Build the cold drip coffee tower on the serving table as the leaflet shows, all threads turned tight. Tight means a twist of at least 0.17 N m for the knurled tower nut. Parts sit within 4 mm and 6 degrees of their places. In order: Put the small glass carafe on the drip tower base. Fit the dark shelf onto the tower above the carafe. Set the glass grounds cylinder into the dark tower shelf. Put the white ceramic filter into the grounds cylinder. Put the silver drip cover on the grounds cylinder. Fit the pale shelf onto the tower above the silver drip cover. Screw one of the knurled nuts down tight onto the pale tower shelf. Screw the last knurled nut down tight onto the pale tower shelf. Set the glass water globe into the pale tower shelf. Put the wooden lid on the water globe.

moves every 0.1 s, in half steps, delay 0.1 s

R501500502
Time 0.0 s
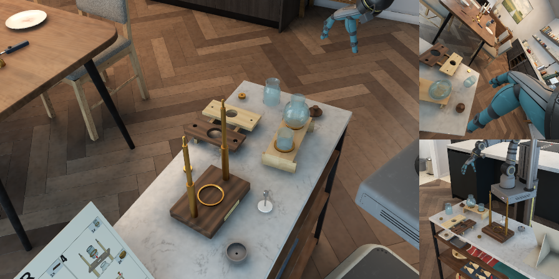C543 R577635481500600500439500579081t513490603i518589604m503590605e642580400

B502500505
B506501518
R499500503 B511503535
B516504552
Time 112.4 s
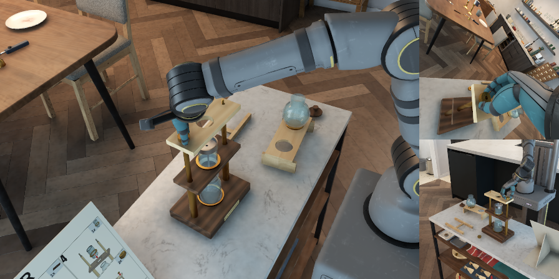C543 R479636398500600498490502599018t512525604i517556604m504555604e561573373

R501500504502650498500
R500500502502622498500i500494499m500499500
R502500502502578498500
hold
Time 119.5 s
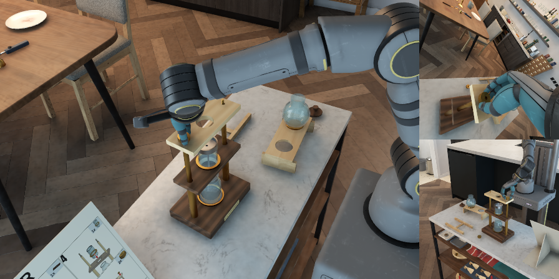C543 R479636399500600499510502599018t511524604i517555605m503553604e557575372

R498500500502648498500
R500500500502622498500
R500500500502578498500
hold
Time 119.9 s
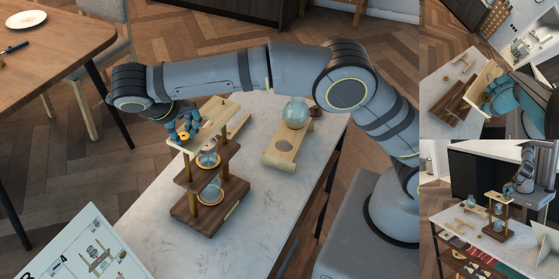C543 R479636399500600499571501570017t511524604i517555605m503553604e541588373

Rt505510497i500492498
hold
hold
R498498502500498500500t503505499i500495499m500499500
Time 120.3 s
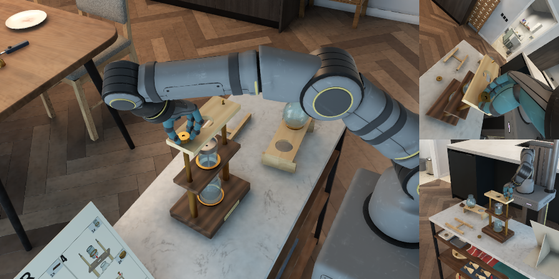C543 R479636398500600500575500567017t513525604i518555605m503553604e539589373

R499498504500494500500t500501500i500498500
R499496504500478500500t499499500i499500500m500501500
R501494504500458500500t500499500i500501500m500501500
R500494502500422500500t500498500i500502500m500502500
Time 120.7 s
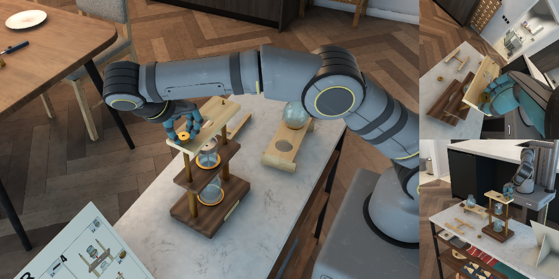C543 R479636399500600500571500570020t512523604i518556606m503554605e540589373

R500492502500390500500t500498500i500502500m500503500
R500492502500366500500t500495500i500505500m500507500
R500492502500356500500i500504500m500507500
R500494500500352500500t501496500m500505500
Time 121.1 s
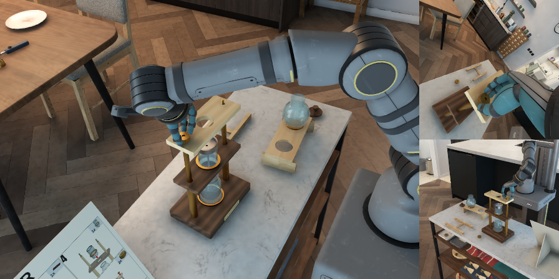C543 R479635399500600500513500599029t512519604i518561606m503560605e556576372

R500496500500352500500
R502498498500352502500
R502500498498356502500
R502498500498366502500
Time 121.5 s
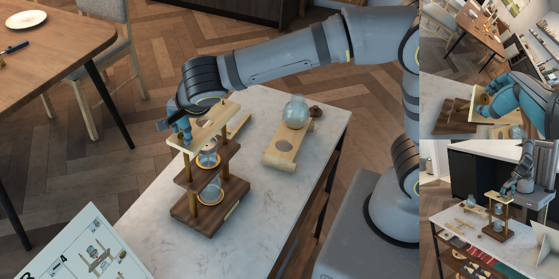C543 R479635398501600499438501578033t513517604i518562606m503562605e573569373

R500498502500376502500
R499496504500384502500
R497496507500388502500
R497496505500386502500
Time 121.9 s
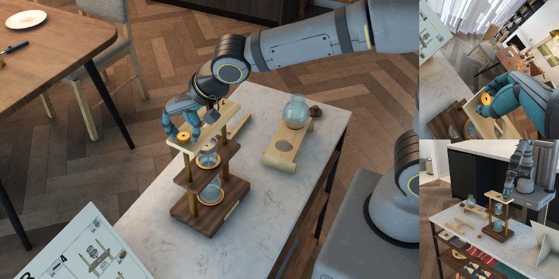C543 R479635398502600500403502525033t513517604i518562606m503562605e578568374

R497498505499378504500
R496498501499368504500
R498498500499358504500
R498496500498352502500
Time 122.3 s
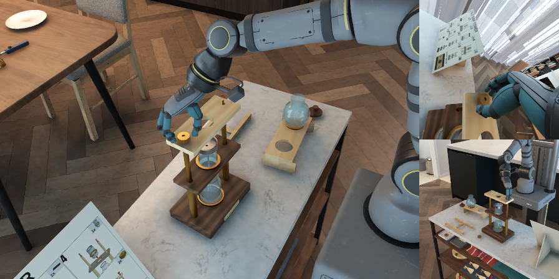C543 R479635398501600501409501459033t513517604i518562606m503562605e571570380

R500498502498350502500
R500502502498348500500
R503506503498350500500
R503510503498350500500
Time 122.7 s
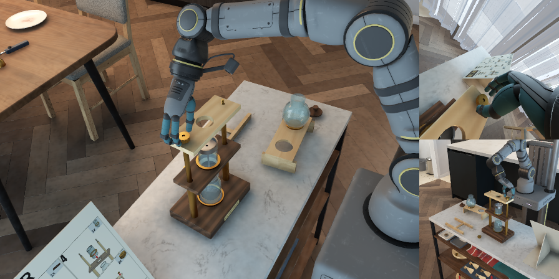C543 R479635398500600501467501406033t513517604i518562606m503562605e555580391

R503510503498380500500
R503506503498424500500
hold
R504498501500488498500
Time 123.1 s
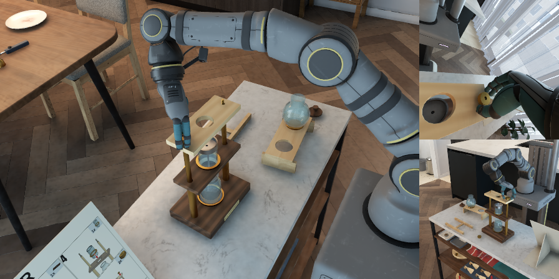C543 R479636399500600500518500402033t513517604i518562606m503562605e544591396

hold
hold
hold
Rt500503500i500495499m500497500
Rt500505500i500494499m500495500
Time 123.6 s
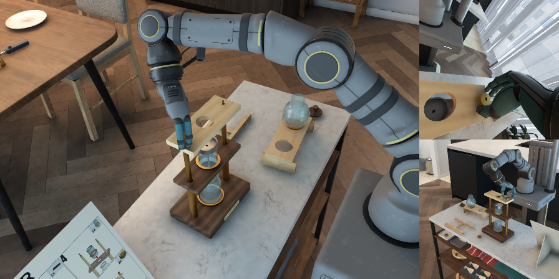C543 R479636398500600500520500402032t513517604i518561606m503562605e543592396

Ri500494500
Rt500504500i500496500m500495500
Rt500503500i500496500m500495500
Rt500499500i500499500m501500500
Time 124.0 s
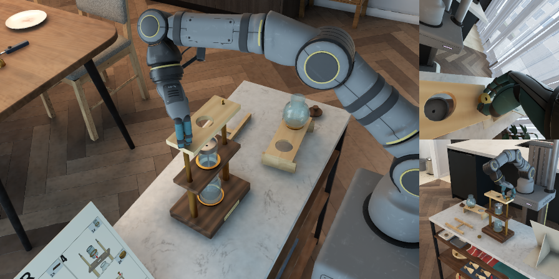C543 R479636399501600500520500402022t513521604i518555605m503557605e543592396

Rt500504499i500498499m500501500
Rt500505499i500497499m500501500
R500500500500506502500t500504499i500498499
R500500500500524502500t500504500i500497500m500499500
R500498500500550500500
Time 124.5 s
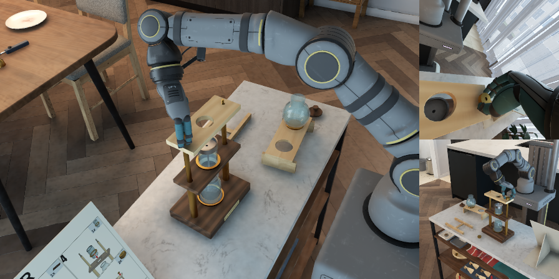C543 R479636399500600500519500402021t513522604i518555605m503556605e544592396

R500498500500586500500t500505499
R500498500500616500500t501506499i499496499m500498500
R500498500500636500500
R500498500500646500500t503507499
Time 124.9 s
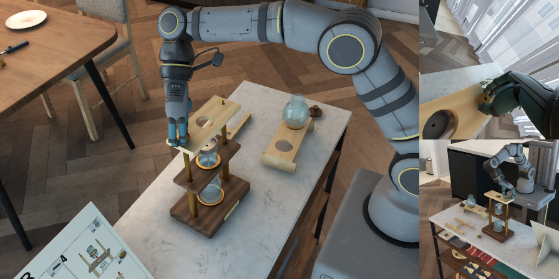C543 R479636398500600501466501406020t511522604i518554605m503554605e556580392

R500498500500650500500t503508498i500495499m500499499
R500498500500648502500t503510498
R502496500500642502500i500494498m500499499
R502498500500636502500t504512497i499493498m500498500
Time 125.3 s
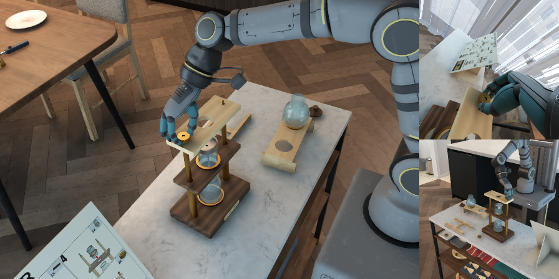C543 R479636399501600501409501459018t511523604i518554605m503553604e570570381

R500498500500628502500t504511497
R500498498500620502500i499491498
R498496498500614502500
R498498498500612502500
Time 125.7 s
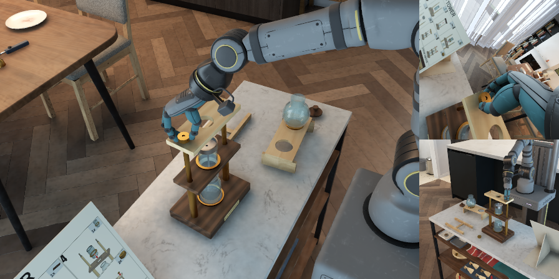C543 R479636399502600500401502517017t511525604i517555606m503554605e576568375

R496498499500614502500
R496498501502624502500t505509498i500490497
R496498501504634501500
R497496503504644501500
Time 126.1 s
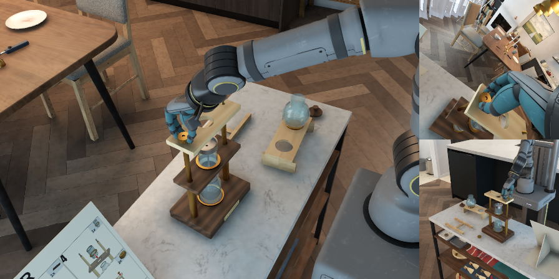C543 R479636399501600498437502577018t512525604i518555606m503554605e573569373

R497496503504648501500
R497498503504650501500
R498498502504650499500
R498498502503650497500
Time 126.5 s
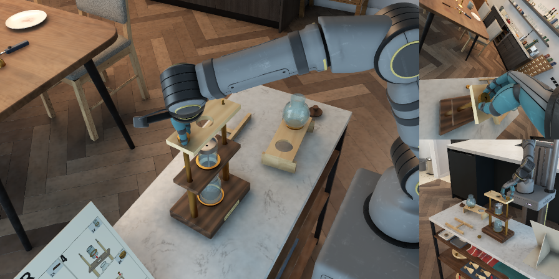C543 R479636399499600498500502600018t512524604i518554606m503553605e561573373

R498500502502648498500
R500500500502620498500
R500500500502578498500
hold
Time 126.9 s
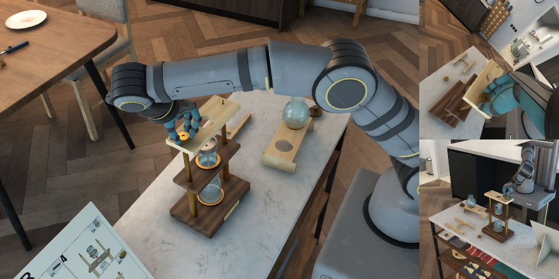C543 R479636399499600500571501571018t512524604i518554606m503553605e541588373

hold
Rt505509498i499493498
hold
Rt504506498i500495498m500499499
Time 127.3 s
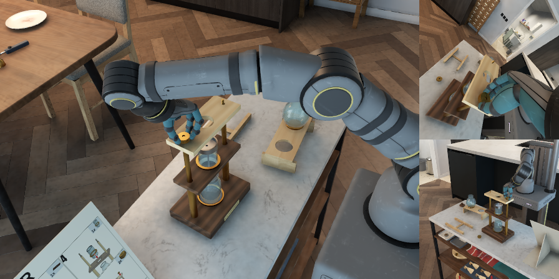C543 R479636399500600500575500566018t513524604i517554606m503553605e539589373

R498498502500498500500t501502500i500498500m500499500
R498498502500492500500t499499500i501500500m500501500
R498496502500476500500t499498500i500501500m500502500
R498494502500454500500t500498500i500501500m500502500
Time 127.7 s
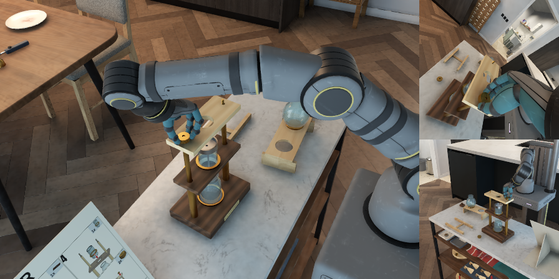C543 R479636399500600500573500569021t512522605i518556606m503554605e540588373

R498492502500418500500t500497500i500502500m500503500
R500492502500386500500t500494500i500506500m500507500
R500492500500362500500t501495500m500508500
R502492500500352500500t501497500m500505500
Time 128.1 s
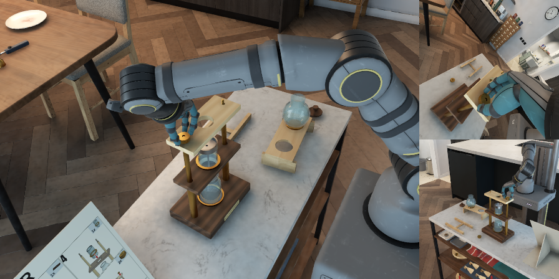C543 R478635399500600500529501596031t512518605i518561606m503561605e551578372

R502494500500348500500
R502496500500348500500i500500499
R502498500500350500500
R502500498500354502500
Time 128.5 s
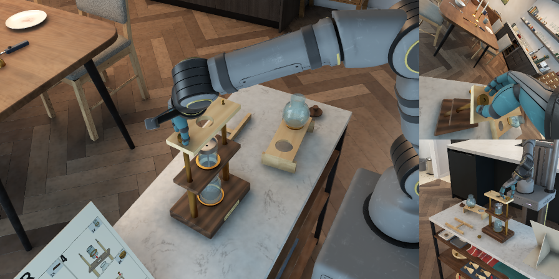C543 R479635399501600499451501587033t513517605i518562605m503563605e570570373

R500500500500364502500
R500498502501376504500
R499498504501384504500
R497496505500386502500
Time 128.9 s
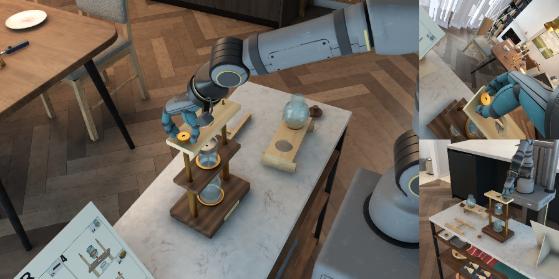C543 R479635398501600500406502534033t513517605i518562605m503563605e578568374

R497496505500384502500
R497496503498374502500
R498496500499364504500
R498498500497354505500
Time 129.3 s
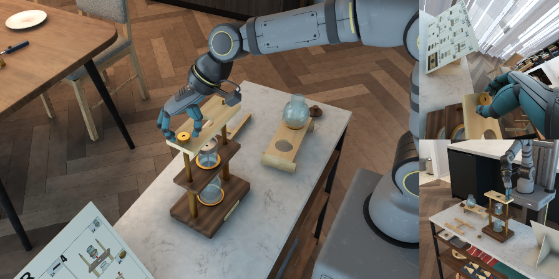C543 R479635398502600500404502471033t513517605i518562605m503563605e572570379

R498502500497348505500
R500506502498346502500
R501510504498348500500
R503508503498380500500
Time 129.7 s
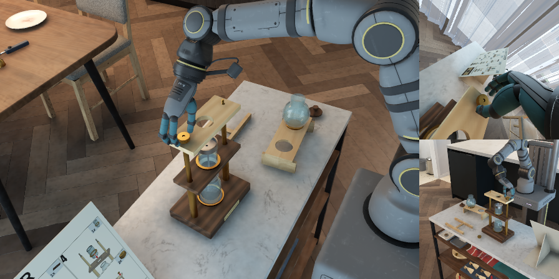C543 R479635398500600501456501410033t513517605i518562605m503563605e558578390

R503506503498426500500
hold
R502500502500490500500
hold
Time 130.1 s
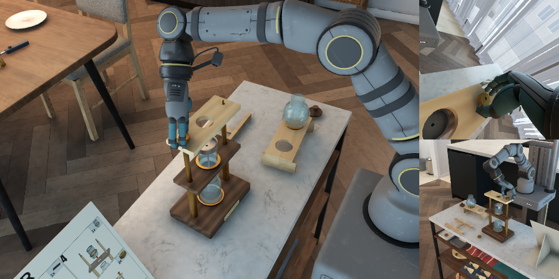C543 R479636398500600500486500401033t513517605i518562605m503563605e551584394

hold
hold
Rt500504500i500497500m501496500
Rt500510500i500492500m501491500
Rt500502500i499500500m501500500
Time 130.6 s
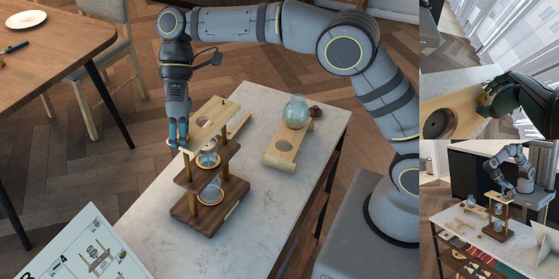C543 R479636399500600500487500401030t513518605i518561605m503561605e551584394

Rt500507499i500497500m500499500
Rt501511497i500495499m500499499
Rt501515496i500491498m500495499
hold
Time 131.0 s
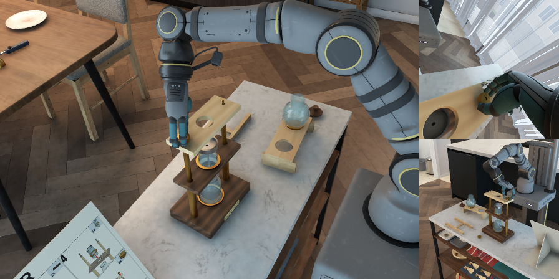C543 R479636399500600500486500401021t513524604i518556605m504558605e551584394

Rt502514496i499493498m500496499
R502498498500506500500i499492498
R500498498500526500500
R500496498500556500500
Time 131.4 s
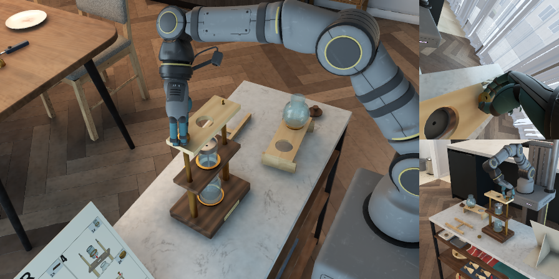C543 R479636399500600500485500401018t512524604i517555605m504554604e552583394

R500496498500596500500
R500496498500622500500
R500496498500620500500
R500496498500604500500
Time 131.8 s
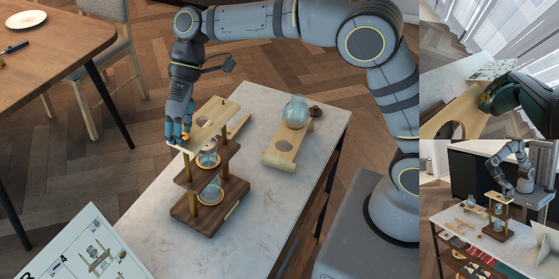C543 R479636399500600500442501419018t512524604i517555605m504554604e562575387

R498496498498588502500
R498496498498580502500
R498496500500576502500
R498496500500576500500
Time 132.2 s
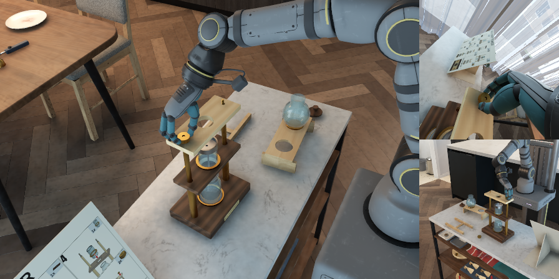C543 R479636399500600500410500456018t511524604i517554605m504554604e571570380

R498496500500574500500
R498498500500576500500
R498498500500576502500
R498498500500576502500
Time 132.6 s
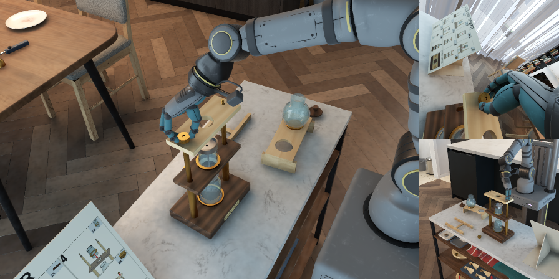C543 R479636399501600500400501494018t511524604i517555605m504554604e576569376

R498498500500574502500
R496498501500574502500
R496498501500574500500
R497498503500568502500t505514496
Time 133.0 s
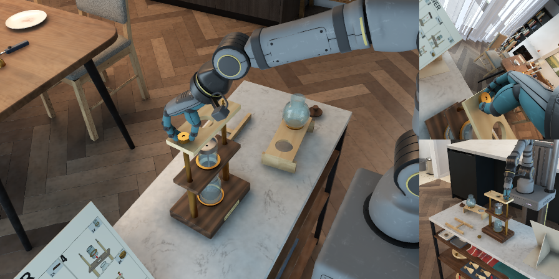C543 R479636399501600500406501533018t510524604i517554605m504554604e577568374

R497498503500550502500
hold
Rt507514496
hold
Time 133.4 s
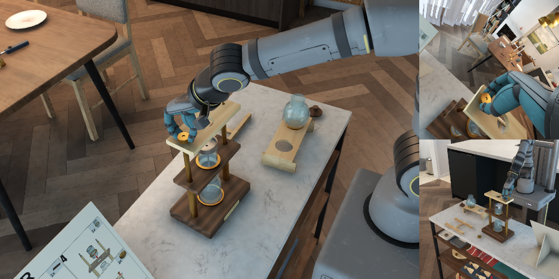C543 R479636398500600500417500556018t509524604i518554605m504555604e577568373

hold
R498500502
Rt508515496
hold
hold
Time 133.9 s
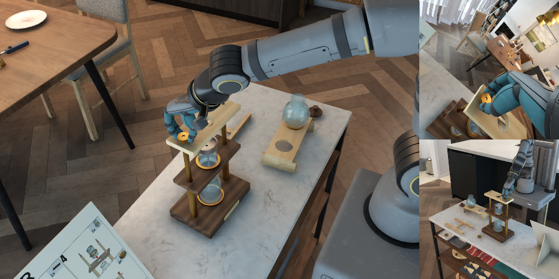C543 R479636398500600500418500557018t510524604i518554605m504555604e577568373

hold
R498498502500498500500t505508498i500497499m500499500
R497498503500494500500t499500500i500499500m500499500
R497498503500478500500t500499500i500501500m500501500
R498498502500460498500t500499500i500502500m500502500
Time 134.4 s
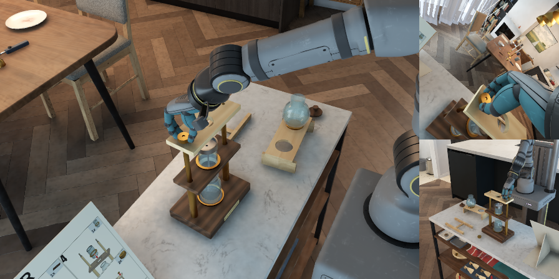C543 R479636398500600500417500555020t509523604i518555605m504555604e577568373

R500500502500434498500t501499500i500503500m500503500
R500502502500414498500t501498500i500503500m500504500
R499500504500418502500t502495500i500504500m500504500
R497498505501442504500t502495500i500504501m500504501
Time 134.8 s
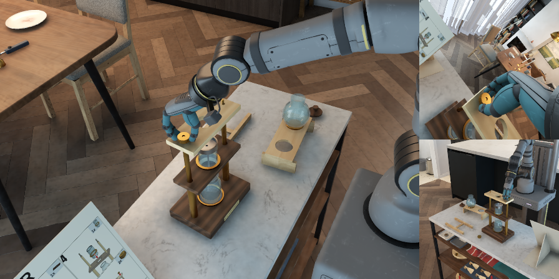C543 R479636398501600500405501531024t509521604i518557605m504557604e577568374

R498498502t502497500
Ri500502500
hold
Rt501500500
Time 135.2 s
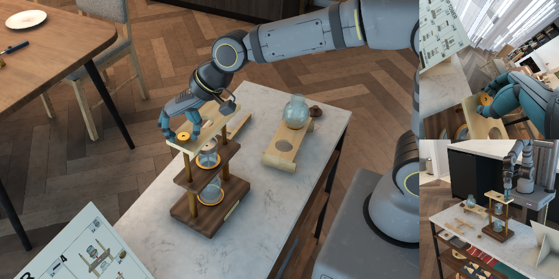C543 R479636399500600500400500506032t512517604i518561605m504561605e576568375

hold
Rt501503500i500498500m500497500
Rt501505500i500496500m500495500
Rt500505500m500495500
Rt500504500i500496500m500495500
Rt500501500i500496500m500495500
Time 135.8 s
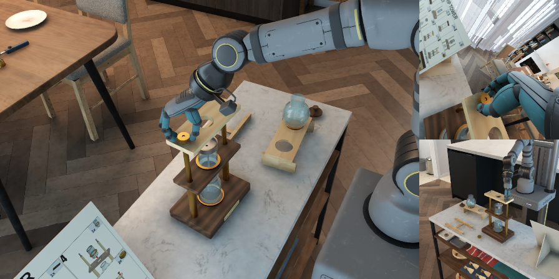C543 R479636399500600500400500506025t513521604i518558605m504557605e576568375

Rt500499500i500496500m500495500
Ri500496500m500495500
Ri500496500m500500499
Rt500506499i500498499m500498499
Rt501516496i499492497m500495497
Rt502519494i499490496m500493497
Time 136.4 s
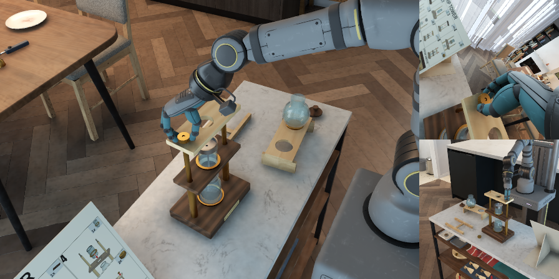C543 R479636399500600500400500506020t513521604i518554605m504553605e576568375

hold
R498498502500502500500t501517495i500490497m500493498
R498498502500512500500
R498498502500522500500
R498498502500536500500
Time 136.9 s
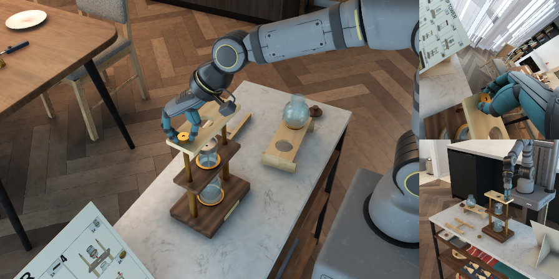C543 R479636399500600500401500510017t513523604i519553605m503552605e577568375

R498498502500546500500
R498498502500548500500
R498498502500548500500t504518494i498490496m501493497
R500500502500546500500
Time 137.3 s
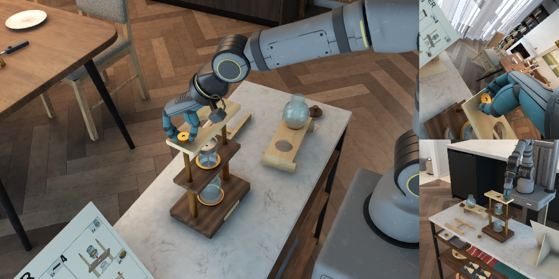C543 R479636399500600500405500531017t510523604i519553605m503552605e577568374

R500500502500544500500t506521494i498488496
R500498502500544500500t507523492i499487495m500492496
R499498504500544500500t509524491i499486495m500491496
R499498504500546500500
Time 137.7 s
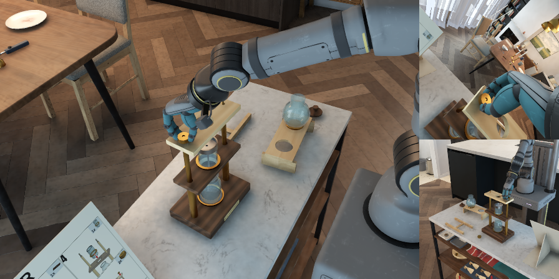C543 R479636399500600500415500552016t508524604i518552604m503552605e577568373

R501498504500546500500t510524491
R501498504500544500500
R501498504500542500500
R500498502500536502500
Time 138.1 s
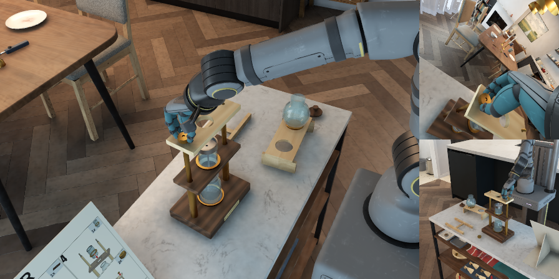C543 R479636399501600500431500572016t508524604i518552605m503552605e574569373

R500498502500528502500t512524491
R500498502500520500500
R500498502500516500500
R500498502498516500500
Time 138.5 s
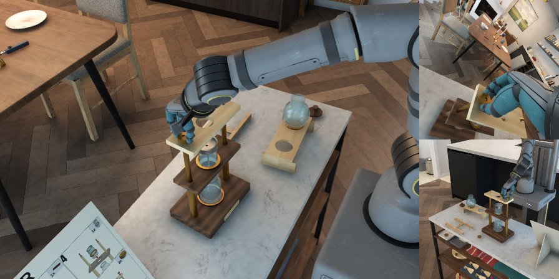C543 R479636399500600501440500580016t507524604i518552604m503552605e572569373

R500498502500516500500t514524491
R500498502500516500500
R500498502500516500500
R500498502500516500500t515525490
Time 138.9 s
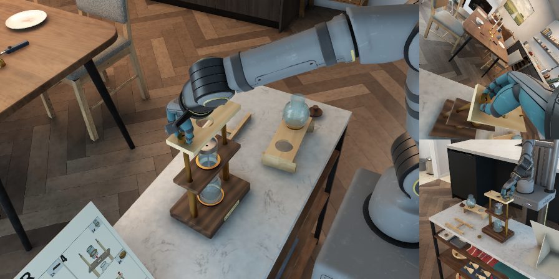C543 R479636399500600500447500585016t508524604i518552605m503552605e571570373

R500498502500516500500
R500498502500516500500
R500498502500518500500
R498498502498524500500
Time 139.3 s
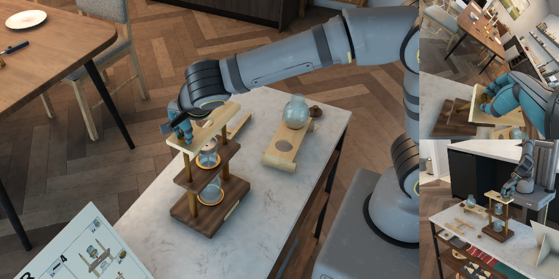C543 R479636399500600501454499589016t508524604i518552605m503552605e569570373

R500500502498534500500t516525490
R500500502500500500500
hold
hold
